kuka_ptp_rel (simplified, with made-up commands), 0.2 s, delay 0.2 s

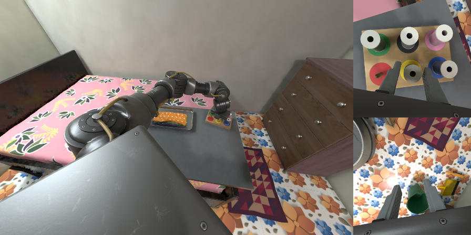R joints 106 48 -115 125 -73 -6 87, 452 -323 898, 12 -3 -99, 97 -20 12, 40. L joints 77 32 -92 72 -60 -26 133, 688 301 794, 42 7 -91, 15 -99 -1, 40. Torso joints 701. Base. Head 50 47. Camera 101 61 1397, 44 53 -73, 77 -64 0

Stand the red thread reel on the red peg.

L: PTP_REL {A1 1.02, A2 0.50, A3 0.70, A4 1.27, A5 -1.86, A6 0.01, A7 0.96}
